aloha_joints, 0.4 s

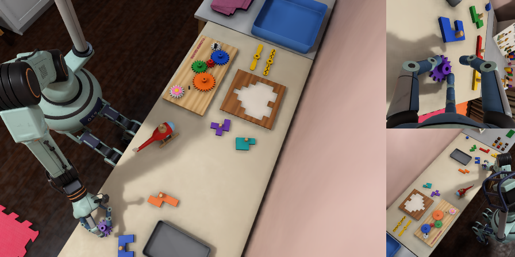R joints 45 32 126 -23 -42 76, 403 -387 37, 67 -42 -61, -20 -90 40, 40, tips 0 -28 147, 24 14 147, -24 14 147. Torso joints 149. Base. Camera 683 -237 982, -17 35 -92, 88 47 2
[0.792, 0.562, 2.196, -0.406, -0.727, 1.333, 0.28, 0.000, -0.028, 0.147, 0.024, 0.014, 0.147, -0.024, 0.014, 0.147, 0.149, 0.000, 0.000, 0.000]

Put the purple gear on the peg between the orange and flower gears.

[0.791, 0.563, 2.194, -0.405, -0.726, 1.334, 0.20, 0.000, -0.022, 0.147, 0.019, 0.011, 0.147, -0.019, 0.011, 0.147, 0.149, 0.000, 0.000, 0.000]
